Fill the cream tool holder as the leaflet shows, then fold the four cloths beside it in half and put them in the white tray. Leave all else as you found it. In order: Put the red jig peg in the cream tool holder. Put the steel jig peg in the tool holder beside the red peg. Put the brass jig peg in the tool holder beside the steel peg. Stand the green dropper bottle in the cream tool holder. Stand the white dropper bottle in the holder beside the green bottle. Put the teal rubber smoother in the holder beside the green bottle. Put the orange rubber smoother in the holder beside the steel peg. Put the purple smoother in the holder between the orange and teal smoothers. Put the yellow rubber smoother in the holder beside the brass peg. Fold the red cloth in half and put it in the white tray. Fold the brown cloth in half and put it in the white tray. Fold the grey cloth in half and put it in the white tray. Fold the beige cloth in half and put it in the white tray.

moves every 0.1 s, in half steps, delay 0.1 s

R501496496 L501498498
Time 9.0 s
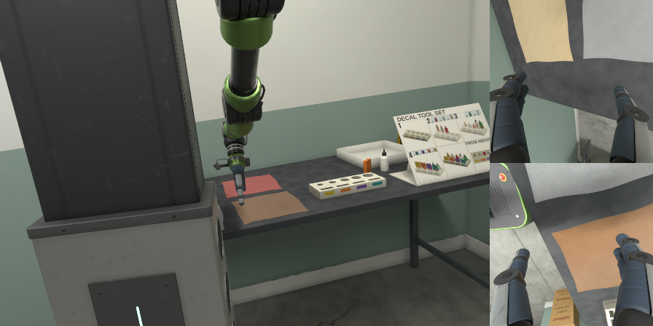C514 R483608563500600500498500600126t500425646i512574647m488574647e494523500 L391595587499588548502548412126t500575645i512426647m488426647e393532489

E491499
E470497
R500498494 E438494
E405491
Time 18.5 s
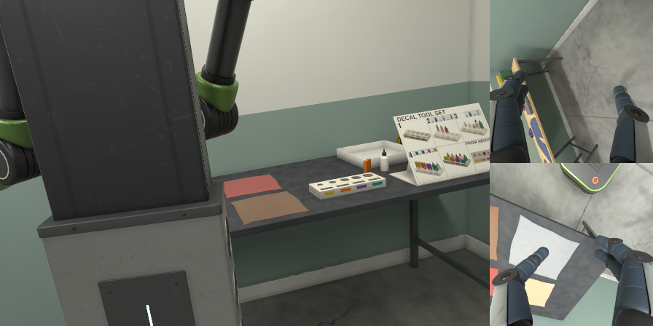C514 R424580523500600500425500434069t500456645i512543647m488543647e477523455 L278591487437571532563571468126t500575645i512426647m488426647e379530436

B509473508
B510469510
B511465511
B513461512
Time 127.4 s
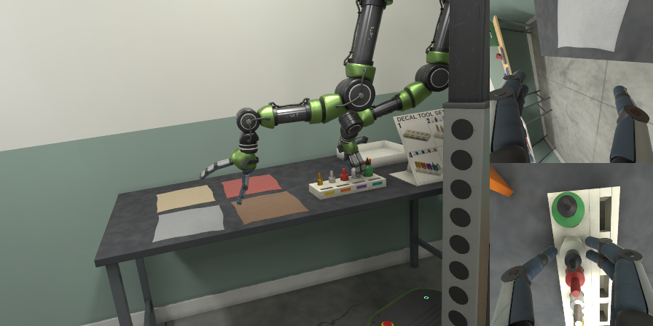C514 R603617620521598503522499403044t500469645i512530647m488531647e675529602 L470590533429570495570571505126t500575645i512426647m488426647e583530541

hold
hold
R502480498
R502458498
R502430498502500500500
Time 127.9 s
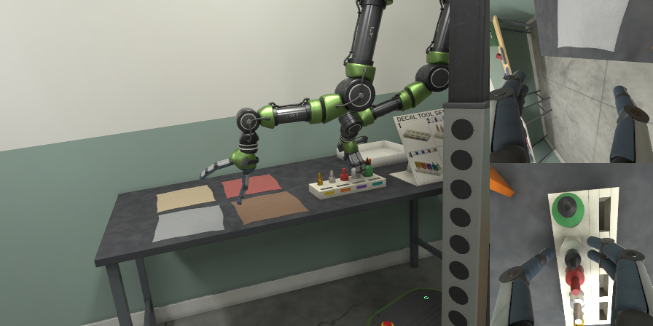C514 R603615620521598503522499403047t500467645i512532647m488532647e675529602 L470590533429570495570571505126t500575645i512426647m488426647e583530541

R504412501502502500500
R508398510502506500500
R512396523502512500500t500501500i500499500m500499500
R523412549500520498500
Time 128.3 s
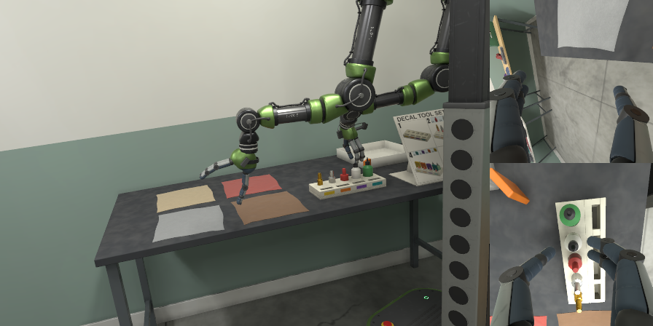C514 R603600621521598504520500402047t500467645i512532647m488532647e680530602 L470590533429570495570571505126t500575645i512426647m488426647e583530541

R531432573500530498500
R540454593501538496500t500504499i500497499m500497499
R543470599501540496500t500502500i500498500m500497500
R542478601501540496500t500503500i500497500m500497500
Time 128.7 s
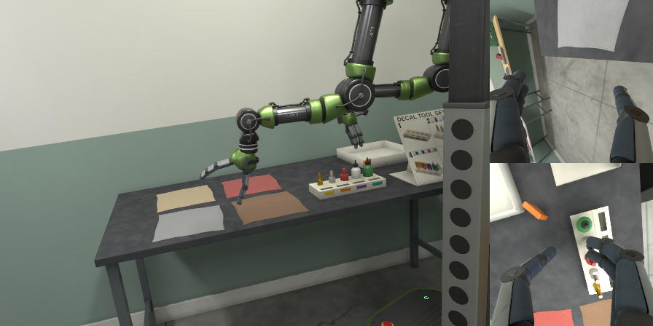C514 R608589634522598500502500400043t500469645i512530646m488530646e682531604 L470590533429570495570571505126t500575645i512426647m488426647e583530541

R542480601500540498500
R542480601500542498500t500503500i500498500m500498500
R542480601500542498500t500501500
R543480599501542496500t500503500i500498500m500497500
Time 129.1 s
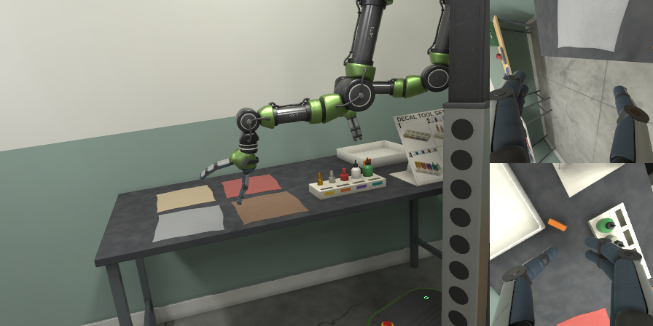C514 R615586651522597494478499403038t500472645i512527646m488528647e680530607 L470590533429570495570571505126t500575645i512426647m488426647e583530541

R543480599501540496500t500501500m500498500
R544480600501540496500t500503500i500498500m500498500
R547482598501540496500t500499500i500501500m500499500
R558486590500542498500t500500501i500499500
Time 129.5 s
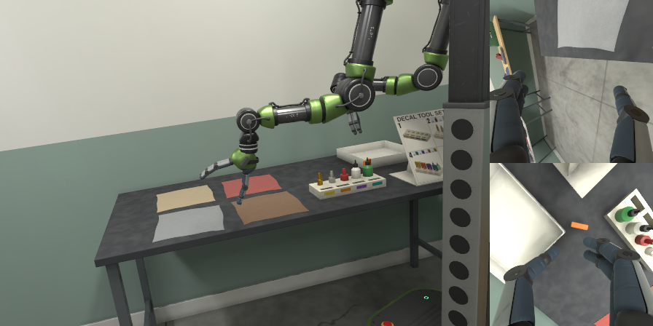C514 R622582669522597488454499411034t500474645i512526646m488526647e676529614 L470590533429570495570571505126t500575645i512426647m488426647e583530541

R569488578502542498500t500499500
R589496559502540498500
R602500543502538498500
R615506529500538500500
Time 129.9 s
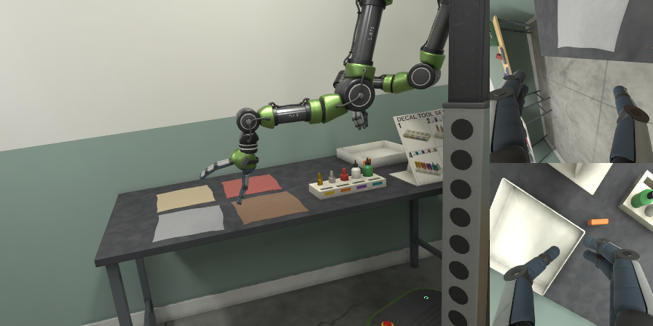C514 R634581682519597483434500425034t500473645i512525646m488525647e676528620 L470590533429570495570571505126t500575645i512426647m488426647e583530541

R618508524500538500500
R621510518500538500500
R619510518500536498500
R619510518500536498500
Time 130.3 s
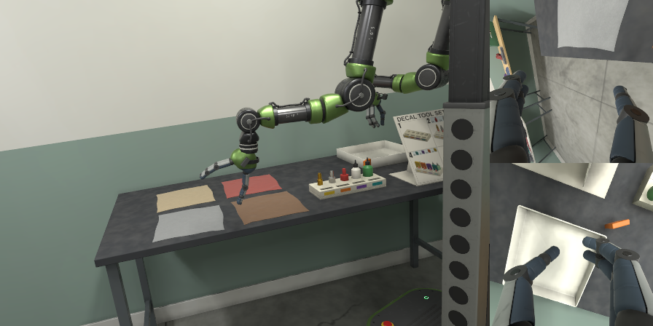C514 R654582686514597479418500442034t500473645i512525646m488525647e683529619 L470590533429570495570571505126t500575645i512426647m488426647e583530541

R618510520500536498500
R619510518500538498500
R621510518500536498500
R621510518500536500500
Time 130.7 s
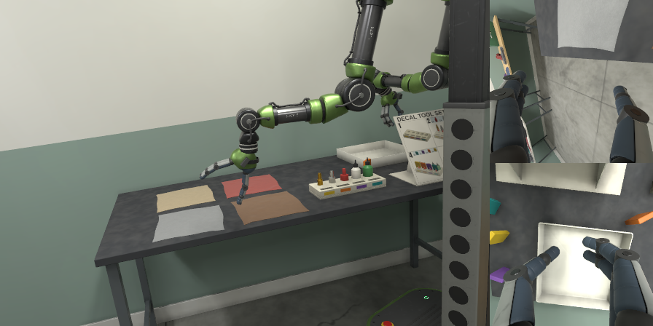C514 R674584689510597476408500462034t500473645i512525646m488525647e689530618 L470590533429570495570571505126t500575645i512426647m488426647e583529541

R621510518502536500500
R619510518502538498500
R619510518500538498500
R619510518500536498500
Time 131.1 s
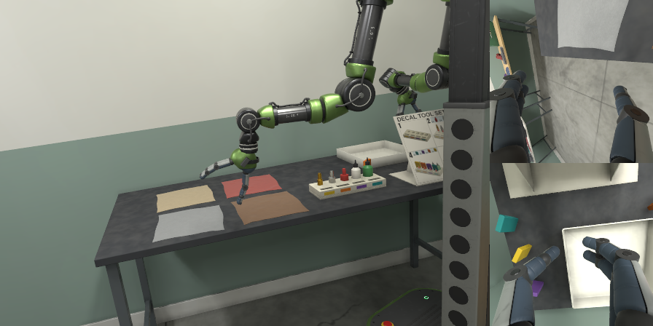C514 R695586693504597475401500484034t500473645i512525646m488525647e693530619 L470590533429570495570571505126t500575645i512426647m488426647e583529541

R619512514500536498500
R619516508500536498500
R617520495500536498500
R615526481500534500500
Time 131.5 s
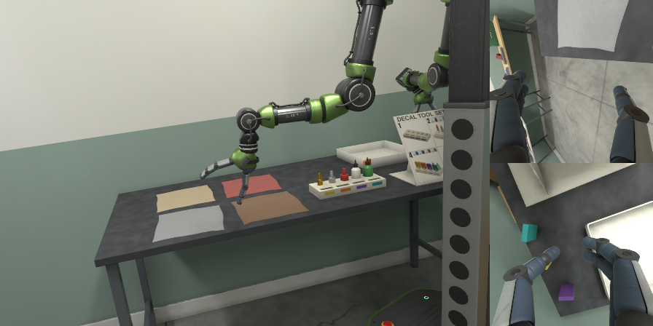C514 R715589695499597474400500506034t500473645i512525646m488525647e697529624 L470590533429570495570571505126t500575645i512426647m488426647e583529541

R611530470502532500500
R607536461500532498500
R601540458500530498500
R586548463500526498500
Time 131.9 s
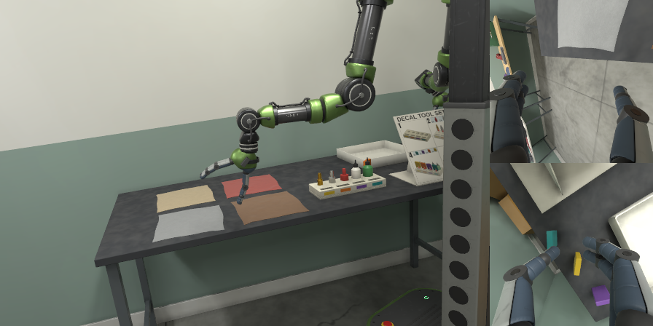C514 R734594690493597475403500526034t500473645i512525646m488525647e702529625 L470590533429570495570571505126t500575645i512426647m488426647e583529541

R569552470500520498500
R542552481500512498500
R520544491
R505528497
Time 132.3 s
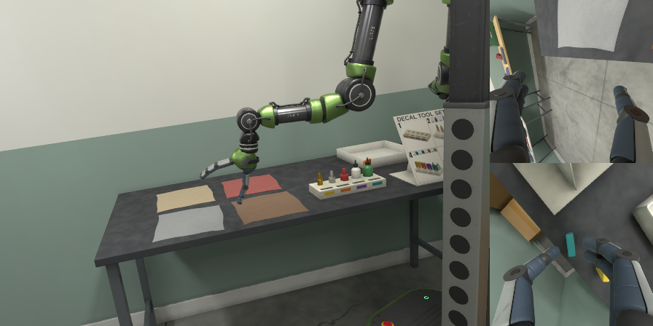C514 R745603686491597476407500536034t500473645i512525646m488525647e706528626 L470590533429570495570571505126t500575645i512426647m488426647e583529541

hold
hold
R500500498
hold
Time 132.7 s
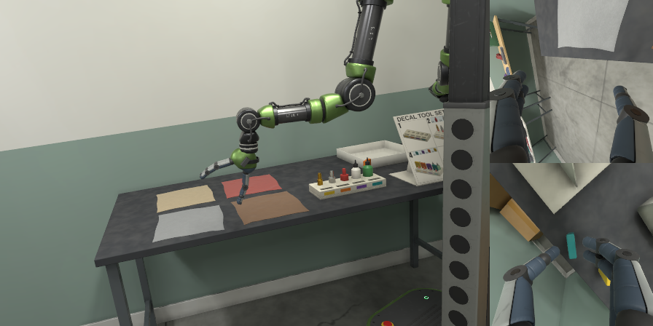C514 R745606686491597476407501537034t500473645i512525646m488525647e706528627 L470590533429570495570571505126t500575645i512426647m488426647e583529541

R502502498
R502510502500498502500
R503522505500494502500
R503532507500492502500t500503499i500497499m500497499
R503538507500492500500t500502500i500499500m500498500
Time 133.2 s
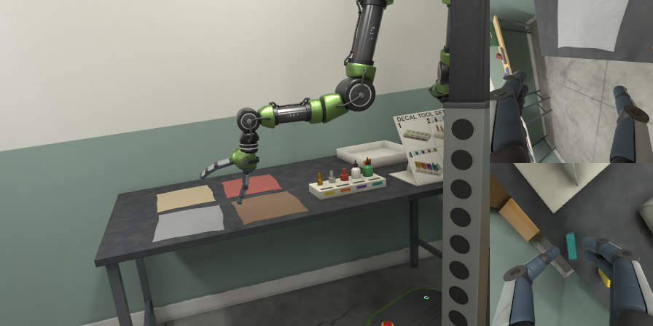C514 R745607686491597476406500535034t500473645i512525646m488525647e707528628 L470590533429570495570571505126t500575645i512426647m488426647e583529541

R503542505t500503500i500498500m500498500
R502542500t500501501
R502536498502498500500t500502500i500498500m500498500
R500528498t500500501i500500501m500500501
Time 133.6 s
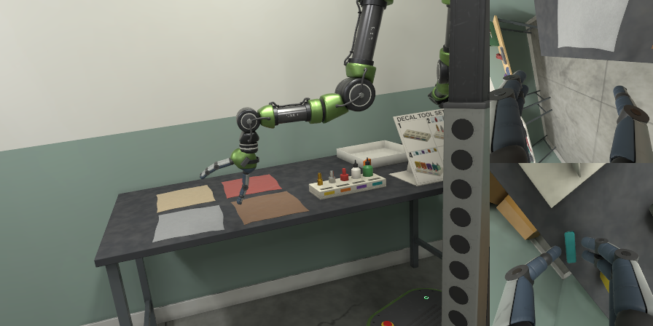C514 R746615687492596475405500532030t500476645i512523646m488523646e708526632 L470590533429570495570571505126t500575645i512426647m488426647e583529541

R500518498
R500508498t500499500m500501500
hold
hold
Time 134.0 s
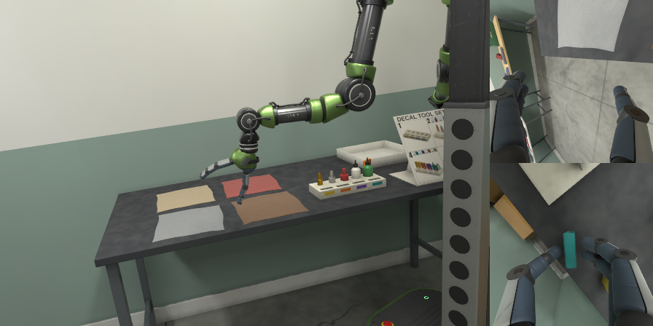C514 R745619687492597475405500531030t500476646i512523647m488523647e708526633 L470590533429570495570571505126t500575645i512426647m488426647e583529541

hold
Rt500504500i500495499m500496500
Rt500505500i500494499m500495500
Rt500505500i500494500m500495500
Rt500505500i500495500m500495500
Rt500505500i500495500m500495500
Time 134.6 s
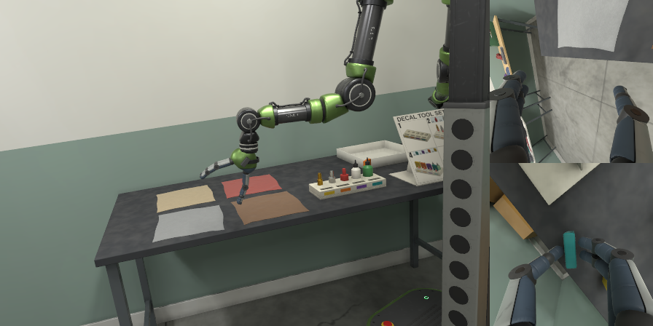C514 R746619687492597476405500531021t500480645i512518646m488519647e708526633 L470590533429570495570571505126t500575645i512426647m488426647e583529541

Rt500505500i500495500m500495500
Rt500505500i500495500m500495500
Rt500499500i500500499m500495500
Rt500504499i500497499m500498499
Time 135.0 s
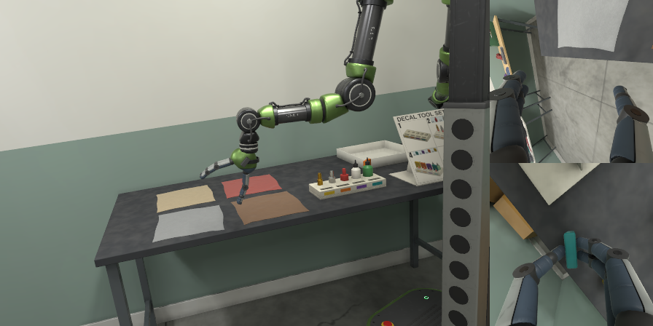C514 R746619687492597476405500531013t500484646i512514647m488514647e708526633 L470590533429570495570571505126t500575645i512426647m488426647e583529541

Rt500509496i500493497m500495497
Rt500514494i500490496m500492496
Rt500513494i500490496m500491496
Rm500490496
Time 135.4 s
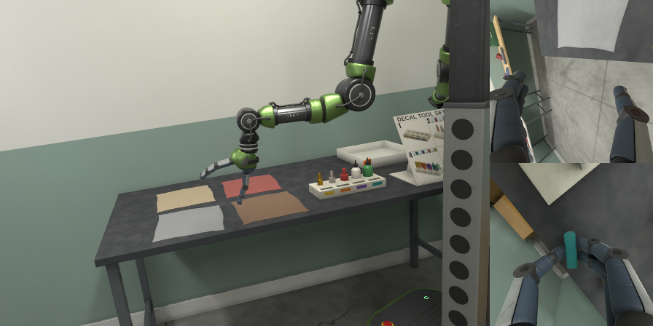C514 R745619687492597476405500531011t500486645i512514646m488514646e708526633 L470590533429570495570571505126t500575645i512426647m488426647e583529541

Ri500490496
hold
hold
R500480500
R500456500
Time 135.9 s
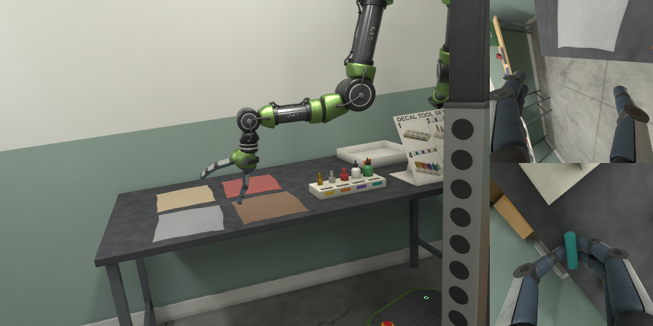C514 R746618687492597476405500531010t500486645i512514646m488514646e708526633 L470590533429570495570571505126t500575645i512426647m488426647e583529541

R500430500
R496412499500498500500
R485400503500494500500
R468398508498490500500
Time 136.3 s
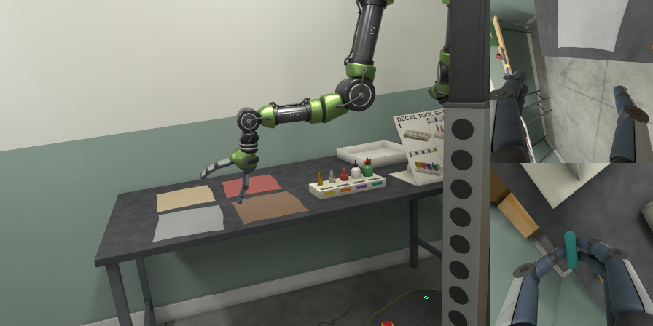C514 R745606687492597476405500531010t500486645i512514646m488514646e707528629 L470590533429570495570571505126t500575645i512426647m488426647e583529541

R442412518498482500500
R418432525498476500500
R399450530500472502500
R393460531500470502500
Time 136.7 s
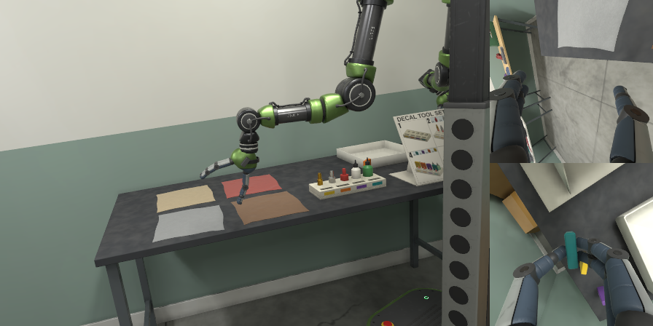C514 R735592691495597475402501520010t500486645i512514646m488514646e703529625 L470590533429570495570571505126t500575645i512426647m488426647e583529541

R389466526500468502500
R388470522500468500500
R386476509500466502500
R384482499500466502500
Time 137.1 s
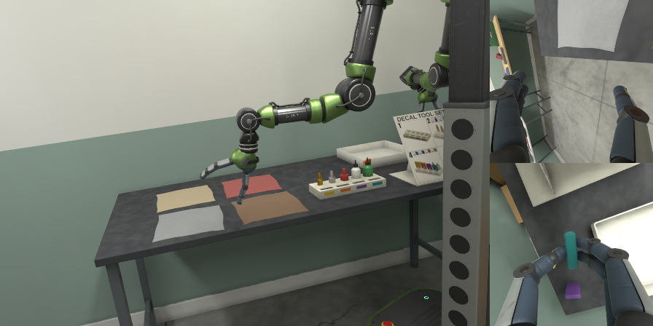C514 R715586696500597474400501501010t500486645i512514646m488514646e698529624 L470590533429570495570571505126t500575645i512426647m488426647e583529541

R384486487500466502500
R384490480500466502500
R384492476500464502500
R384492476500464502500
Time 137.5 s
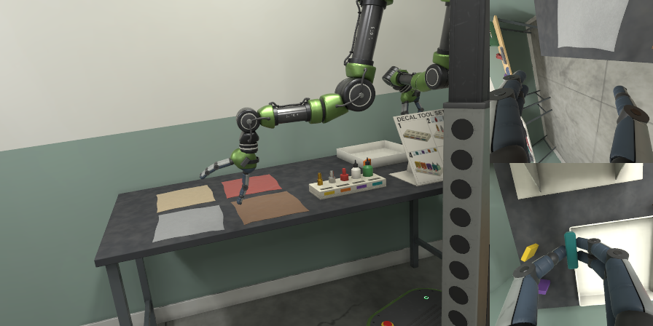C514 R695584694506597474402500480010t500486645i512514646m488514646e694530621 L470590533429570495570571505126t500575645i512426647m488426647e583529541

R385492474500464502500
R387492475500466502500
R386492477500466502500
R384492476500466502500
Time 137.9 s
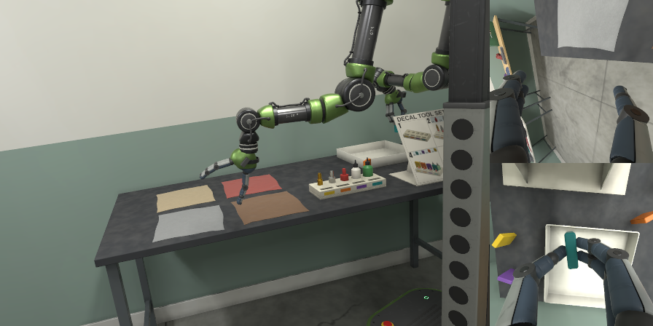C514 R674583690511596476409500459010t500486645i512514646m488514646e690530618 L470590533429570495570571505126t500575645i512426647m488426647e583529541

R384494476500464502500
R384492476500464502500
R384492476500464502500
R384492476500466502500
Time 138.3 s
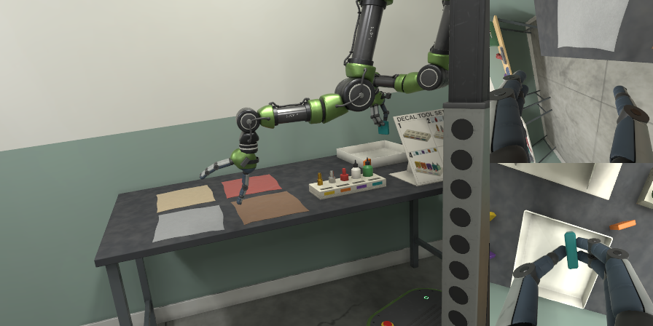C514 R654582686516596479420500441010t500486645i512514646m488514646e685530619 L470590533429570495570571505126t500575645i512426647m488426647e583530541

R387492473500464502500
R390492467500464502500
R401494451500462502500t500510496i500489496
R417498432500460502500
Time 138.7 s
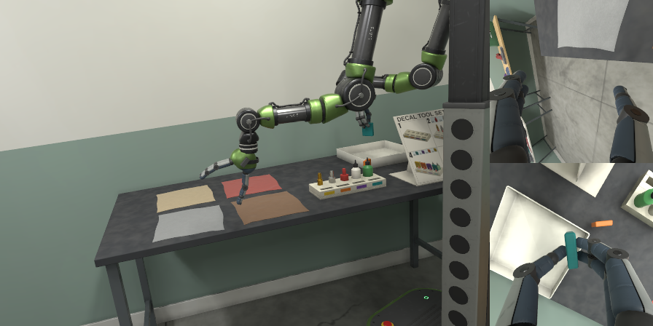C514 R634580681520596483434500425010t500486645i512514646m488514646e677528620 L470590533429570495570571505126t500575645i512426647m488426647e583530541

R437500411500460502500
R454502396500460500500
R466502388500460500500
R469504384500460502500
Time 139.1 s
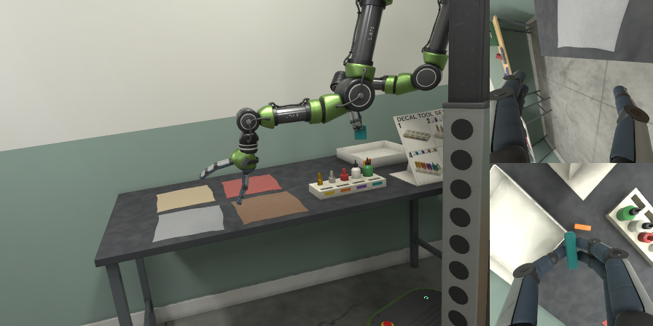C514 R622581666524596488454500411010t500486645i512513646m488513646e676529615 L470590533429570495570571505126t500575645i512426647m488426647e583530541

R469504384498460502500
R469504384498460502500
R468504386498460500500
R471504385500460500500
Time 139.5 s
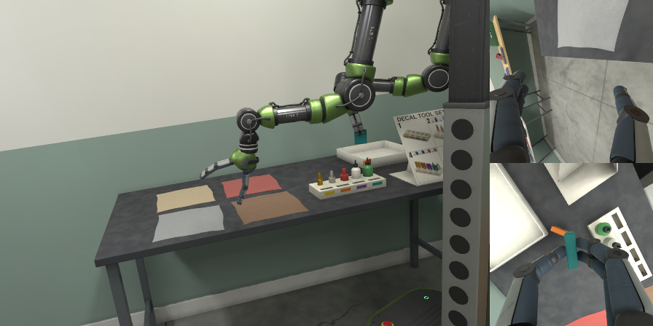C514 R617581646526597494478500403010t500486645i512513646m488513646e681530607 L470590533429570495570571505126t500575645i512426647m488426647e583530541

R473506385500460502500
R479510384498460502500
R497522387498462502500
R514536393498464502500
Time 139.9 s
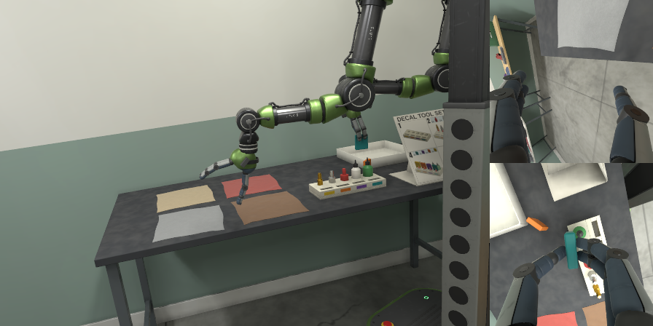C514 R612583626526597501502500400010t500486645i512513646m488513646e684531603 L470590533429570495570571505126t500575645i512426647m488426647e583530541

R532556406498470500500
R539572424498476500500
R532582451500486500500
R519584475500492502500
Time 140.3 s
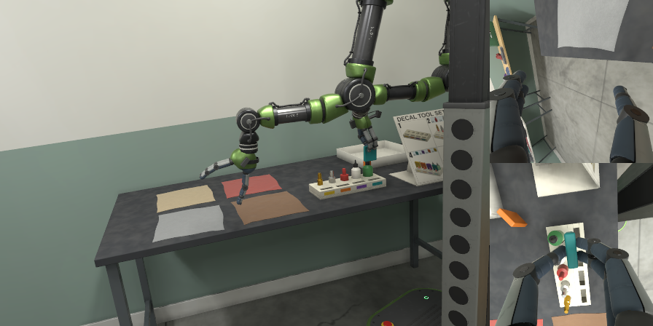C514 R616593611526596505520500402010t500486645i512513646m488513646e690532601 L470590533429570495570571505126t500575645i512426647m488426647e583530541

R508572491
R502554498
R502530500
hold
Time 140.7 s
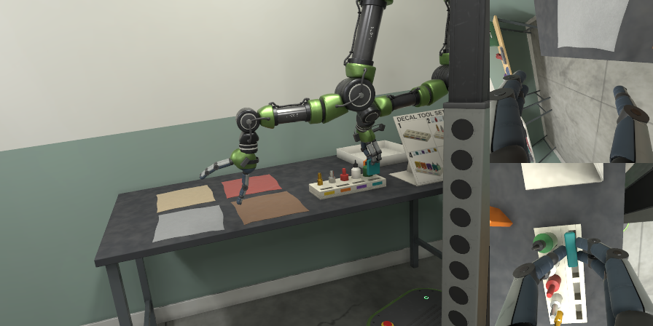C514 R617605609525597506522500402010t500486645i512513646m488513646e690532601 L470590533429570495570571505126t500575645i512426647m488426647e583529541

hold
hold
hold
R502504498498502500500
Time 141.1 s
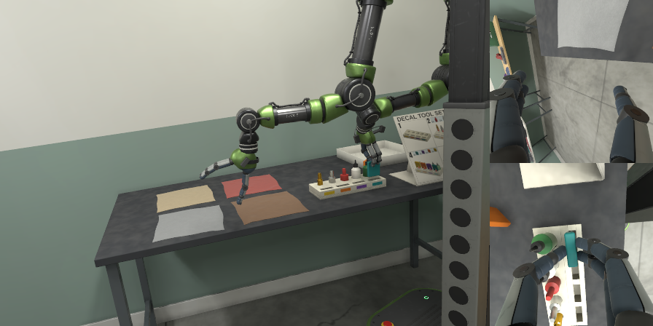C514 R617606609525597506522500402010t500486645i512513646m488513646e690532601 L470590533429570495570571505126t500575645i512426647m488426647e583530541

R502510498496502499500
R503512496496502499500
R505512497496502499500
R502508498
